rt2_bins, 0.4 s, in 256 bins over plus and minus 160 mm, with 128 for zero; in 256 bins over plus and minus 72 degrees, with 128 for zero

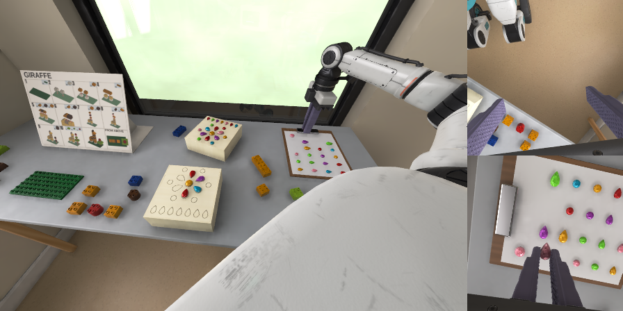R 371 -604 86, 1 -1 -100, -77 64 -1, 16. L 344 290 298, 0 0 -100, 0 100 0, 128. Base. Head -37 46. Camera 134 -49 467, 55 -42 -72, -61 -80 0

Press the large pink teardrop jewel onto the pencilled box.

0 139 214 145 128 128 138 255 128 128 128 128 128 128 0 128 128 128 128 128
